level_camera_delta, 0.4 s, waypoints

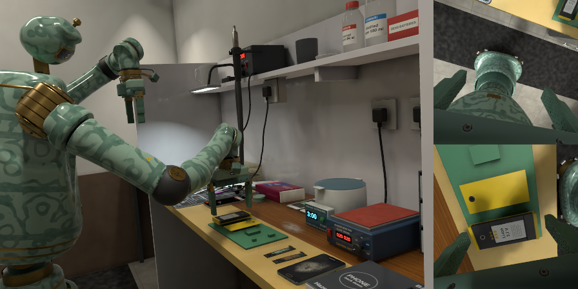R 21 295 1004, 0 100 0, -90 0 -44, 110. L -259 10 1086, 0 100 0, 48 0 -88, 110. Camera 1103, -1 10 99, 100 8 0

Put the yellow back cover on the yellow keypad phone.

R526514461500500501500 L500500500500500500500
